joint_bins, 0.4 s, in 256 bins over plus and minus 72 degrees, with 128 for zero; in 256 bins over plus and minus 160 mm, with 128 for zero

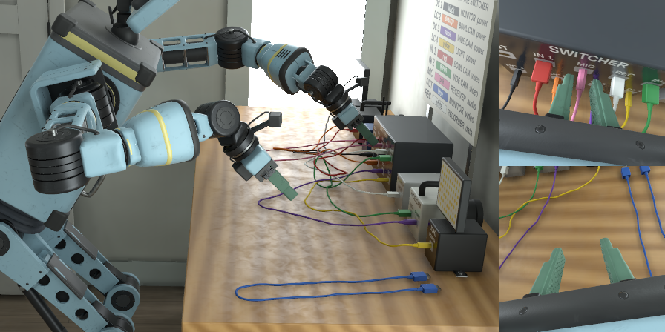R joints 136 95 -97 128 -105 56 28, 492 -417 152, 69 13 -71, 18 -98 0, 47. L joints 130 9 -109 61 -112 52 64, 774 65 112, 70 -3 -71, -3 -100 2, 23. Torso joints 352. Base. Camera 319 -1799 679, 7 94 -33, 100 -6 4

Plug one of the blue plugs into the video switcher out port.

122 109 126 99 126 120 128 110 142 149 124 168 124 135 143 66 128 128 128 128
